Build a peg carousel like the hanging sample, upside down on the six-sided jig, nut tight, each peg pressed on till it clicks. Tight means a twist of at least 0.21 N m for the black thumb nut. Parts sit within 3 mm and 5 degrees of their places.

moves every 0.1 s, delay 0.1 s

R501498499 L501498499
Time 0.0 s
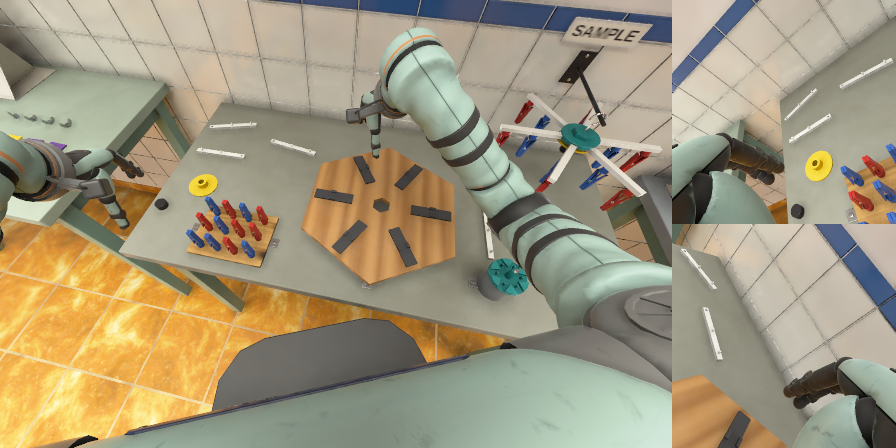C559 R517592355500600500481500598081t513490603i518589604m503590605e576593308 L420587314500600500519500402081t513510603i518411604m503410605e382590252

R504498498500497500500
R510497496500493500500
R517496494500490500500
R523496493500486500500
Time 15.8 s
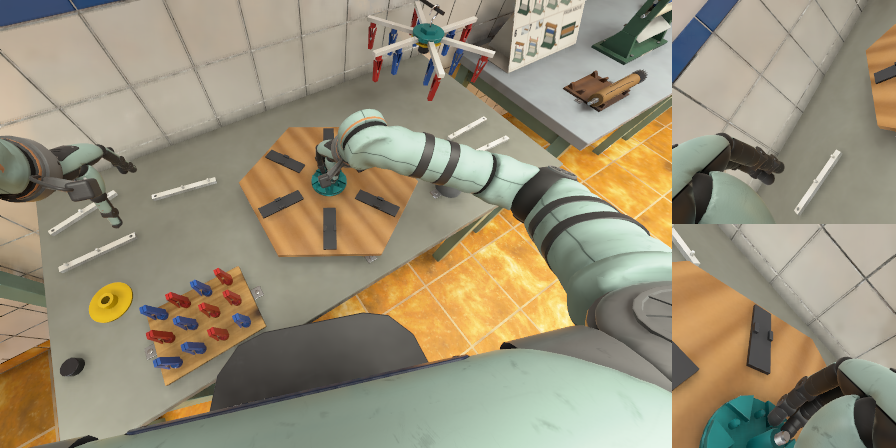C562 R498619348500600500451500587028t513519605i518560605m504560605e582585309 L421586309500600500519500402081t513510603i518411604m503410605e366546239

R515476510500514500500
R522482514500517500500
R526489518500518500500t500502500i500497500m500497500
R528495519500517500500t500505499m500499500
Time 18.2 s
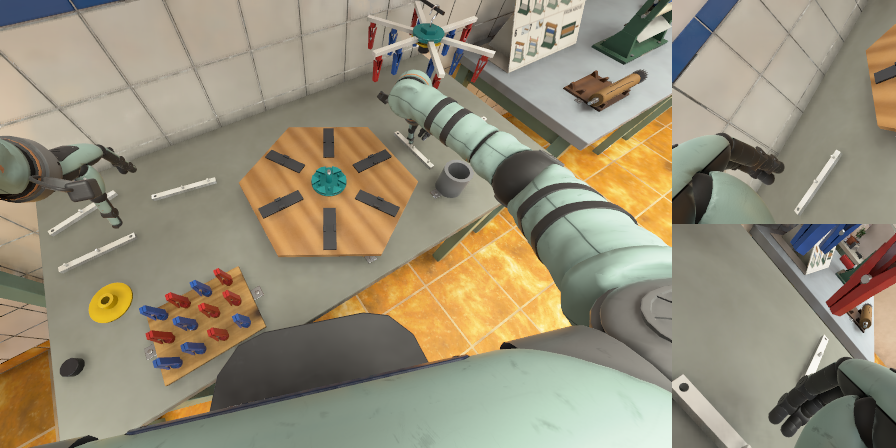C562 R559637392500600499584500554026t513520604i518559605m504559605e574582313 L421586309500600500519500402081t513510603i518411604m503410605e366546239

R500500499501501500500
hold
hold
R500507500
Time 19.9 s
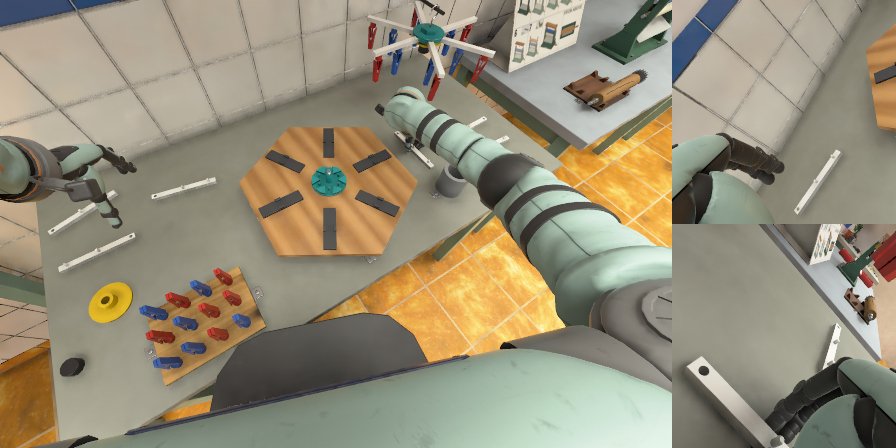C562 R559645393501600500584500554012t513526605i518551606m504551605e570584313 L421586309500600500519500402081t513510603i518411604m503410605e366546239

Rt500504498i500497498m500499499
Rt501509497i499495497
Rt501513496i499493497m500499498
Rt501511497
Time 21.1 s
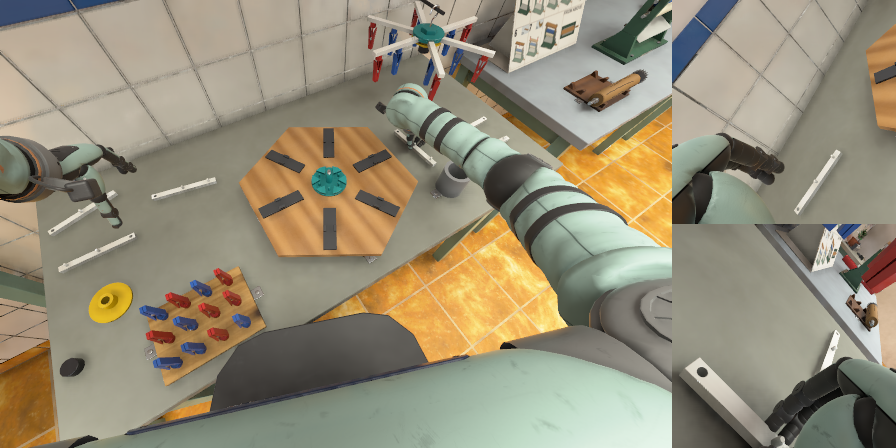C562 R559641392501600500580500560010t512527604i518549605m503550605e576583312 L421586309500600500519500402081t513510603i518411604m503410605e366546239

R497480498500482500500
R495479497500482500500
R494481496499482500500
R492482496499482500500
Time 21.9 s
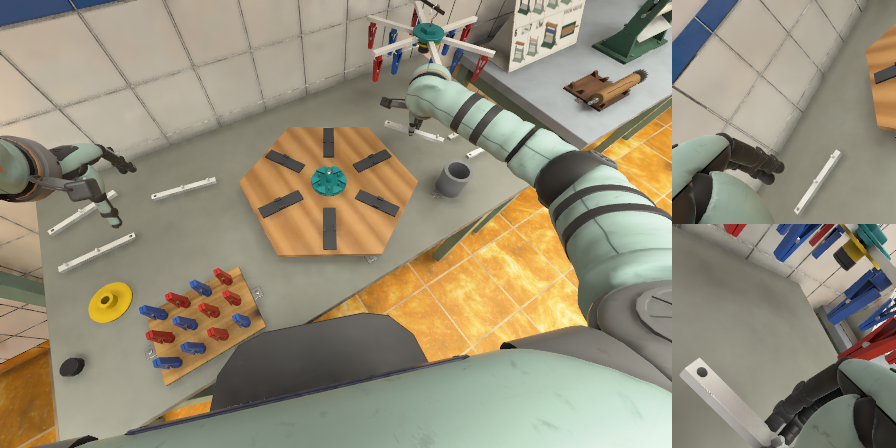C562 R552625390501600500537500593010t512527604i518549605m503550605e590577309 L421586309500600500519500402081t513510603i518411604m503410605e366546239

R486487494500482501500
R485489494500483501500
R485490493500483500500
R484491493499482500500
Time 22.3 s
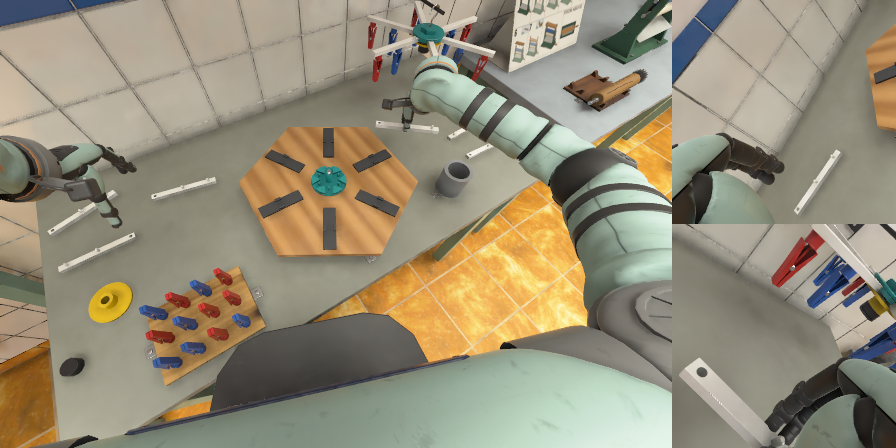C562 R545621388501600501510499599010t512527604i518549605m503550605e593576308 L421586309500600500519500402081t513510603i518411604m503410605e366546239

R484492493499482501500
R483492493500482501500
R483493493500482500500
R483494493500482500500
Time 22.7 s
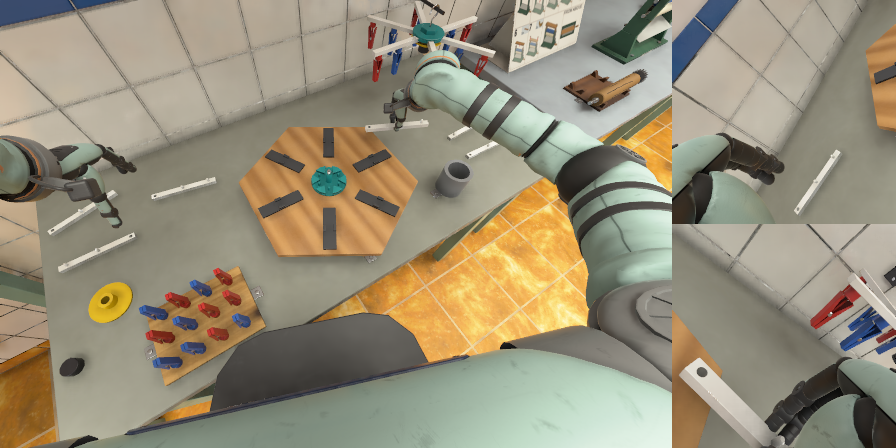C562 R538618385500600500482500598010t512527604i518549605m503550605e594574308 L421586309500600500519500402081t513510603i518411604m503410605e366546239

R482494493500482501500
R482495493500482501500
R483496493500482500500
R483497493500482500500
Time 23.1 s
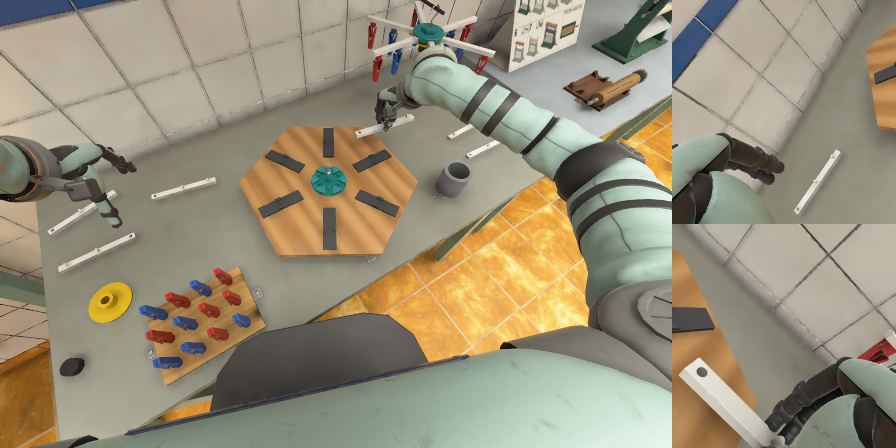C562 R530616382500600500455500590010t512527604i518549605m503550605e592574309 L421586309500600500519500402081t513510603i518411604m503410605e366546239

R482498493500483500500
R482498493500483501500
R482498493500482501500
R483498493500482500500
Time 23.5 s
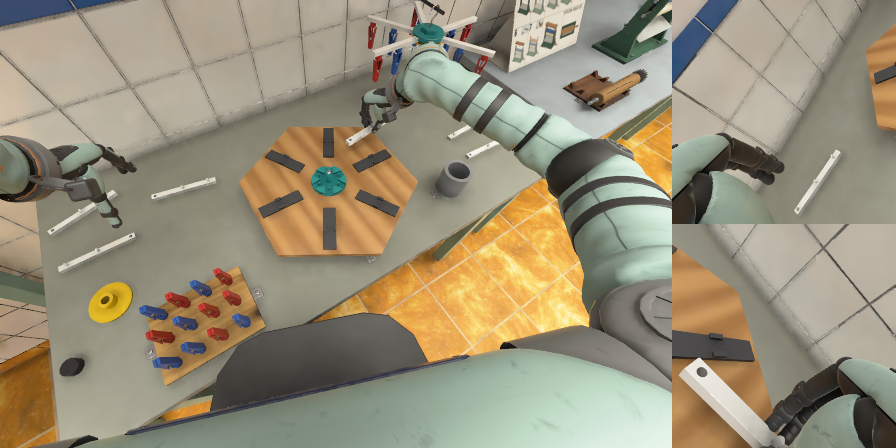C562 R521616380500600500433500574010t512527604i518549605m503550605e589574311 L421586309500600500519500402081t513510603i518411604m503410605e366546239

R482499492500482500500
R482500492500482500500
R482500493500482500500
R483500493500482500500
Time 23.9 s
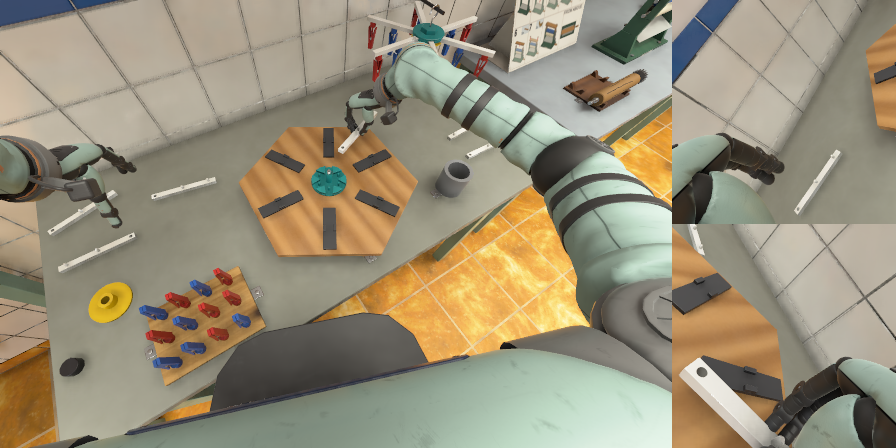C562 R513616377500600501415500552010t512527604i518549605m503550605e583575313 L421586309500600500519500402081t513510603i518411604m503410605e366546239

R483500493500482500500
R482501493500483500500
R483502492500483500500
R483502492500483501500
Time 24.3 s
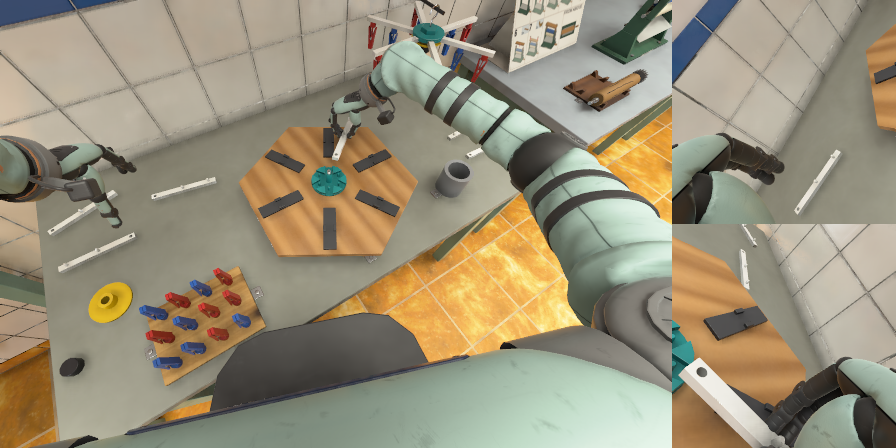C562 R505618374500600500404500527010t512527604i518549605m503550605e575576316 L421586309500600500519500402081t513510603i518411604m503410605e366546239

R485503494500484500500
R487504495500485500500
R491503496500489500500
R495502497500493500500
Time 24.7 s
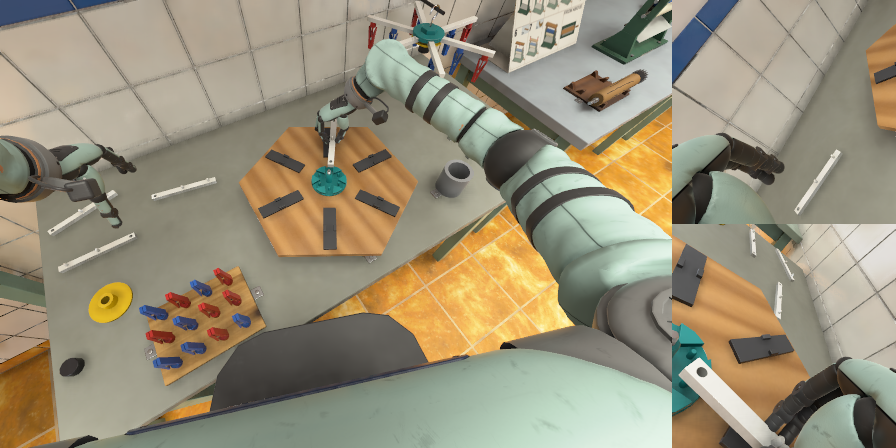C562 R498620372500600500400500503010t512527604i518549605m503550605e567576317 L421586309500600500519500402081t513510603i518411604m503410605e366546239

hold
hold
hold
R502500498500501500500
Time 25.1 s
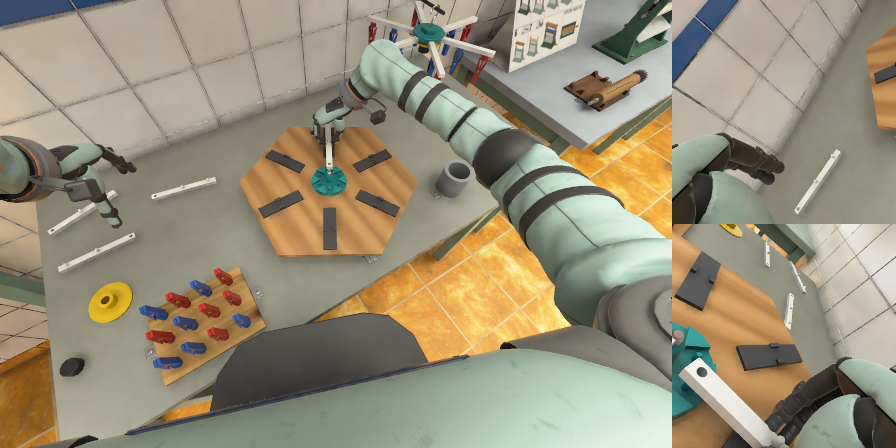C562 R497620372500600500400500499010t512527604i518549605m503550605e566576317 L421586309500600500519500402081t513510603i518411604m503410605e366546239

R502502498500502500500
R501503499
R501504499
R501506499
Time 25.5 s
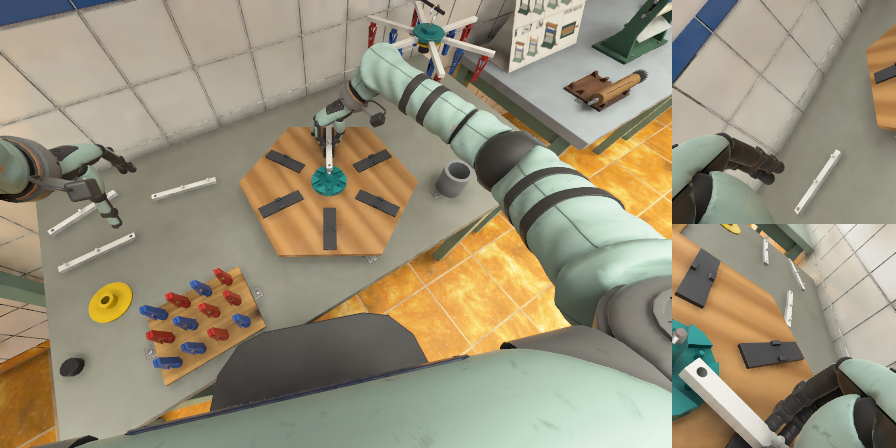C562 R498622371500600500400500501010t512527604i518549605m503550605e566577317 L421586309500600500519500402081t513510603i518411604m503410605e366546239

R501506499
R501503499
hold
hold
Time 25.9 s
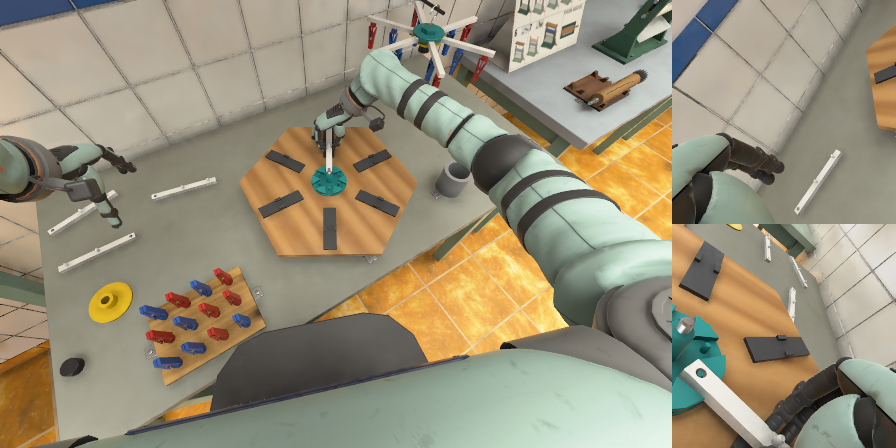C562 R498624372500600500400500501010t512528604i518549605m503550605e566578317 L421586309500600500519500402081t513510603i518411604m503410605e366546239

R501498499 L501499499
R501497499
R500497499
R500497499501499500500
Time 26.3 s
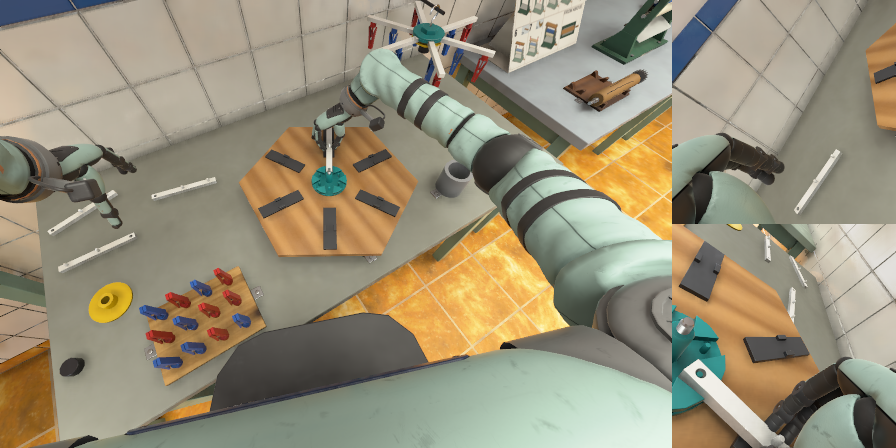C562 R498624371500600500400500501010t513527604i518549605m503550605e566578316 L421586308500600500519500402081t513510603i518411604m503410605e366546239

R500499498
R500501498
hold
R501499499
